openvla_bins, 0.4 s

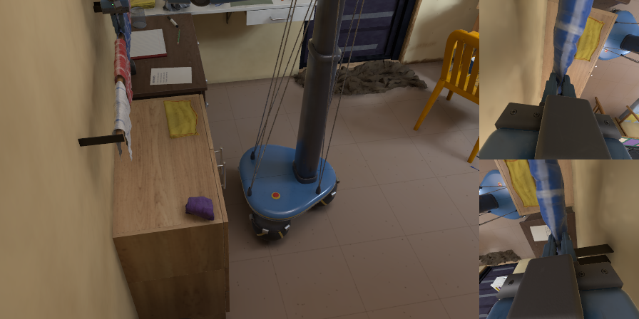R -478 -606 1783, -1 71 70, -98 12 -13, 14. L -448 -490 1666, -1 71 70, 98 -12 13, 14. Base. Camera 2124, 1 -71 -71

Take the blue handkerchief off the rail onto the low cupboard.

128 126 126 128 128 128 24 128 126 126 128 128 128 21 128 128 128
